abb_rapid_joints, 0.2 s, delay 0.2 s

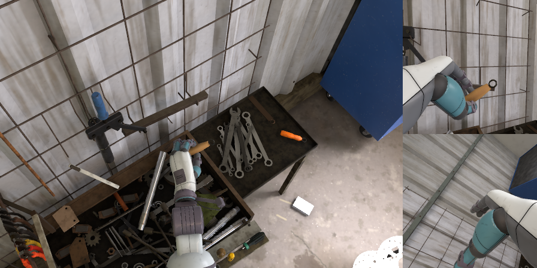R joints 77 37 -25 135 -140 65 -55, 645 -29 833, 32 95 -1, 95 -32 -3, 119, tips 21 -14 152, 30 130 154, 6 130 155. L joints 7 13 26 124 19 -31 33, 608 473 323, 78 -13 -61, -56 -60 -58, 18, tips 21 -38 153, 29 -76 154, 6 -76 154. Torso joints 476. Camera 60 396 1495, 46 5 -89, 16 -99 3
T_ROB_R: MoveAbsJ [77.0,37.2,-25.1,134.8,-140.4,65.3,-55.2], vmax, fine, tool0;
T_ROB_R: g_MoveTo 119.0;
T_ROB_R: Set_thumb [21.3,-13.6,151.9];
T_ROB_R: Set_index [29.9,129.6,153.6];
T_ROB_R: Set_middle [5.7,130.2,154.5];
T_ROB_L: MoveAbsJ [7.1,12.5,26.1,124.0,19.1,-31.3,33.5], vmax, fine, tool0;
T_ROB_L: g_MoveTo 18.1;
T_ROB_L: Set_thumb [21.0,-37.8,152.6];
T_ROB_L: Set_index [29.2,-76.3,154.1];
T_ROB_L: Set_middle [5.5,-76.1,153.9];
Set_torso [476.0];

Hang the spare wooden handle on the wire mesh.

T_ROB_R: MoveAbsJ [77.1,37.2,-25.1,134.8,-140.4,65.3,-55.2], vmax, fine, tool0;
T_ROB_R: Set_thumb [21.2,-13.5,151.9];
T_ROB_L: MoveAbsJ [9.5,1.5,34.6,127.0,11.4,-31.2,42.3], vmax, fine, tool0;
T_ROB_L: g_MoveTo 3.3;
T_ROB_L: Set_thumb [22.7,-62.7,144.2];
T_ROB_L: Set_index [29.0,-59.7,148.3];
T_ROB_L: Set_middle [6.0,-67.8,150.8];
